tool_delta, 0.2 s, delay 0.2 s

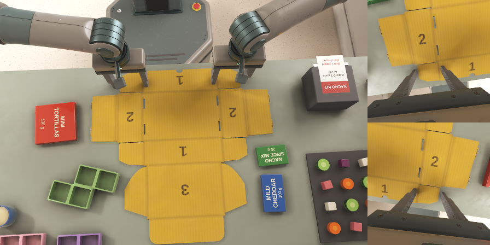R -155 885 370, 3 100 0, -100 3 -5, 81. L 141 886 383, -3 100 0, -100 -3 -5, 81. Base. Camera 899, 1 96 27, 100 -1 0

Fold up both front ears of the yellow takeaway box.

R499486500490501500499 L499514500510500500499 B500500500
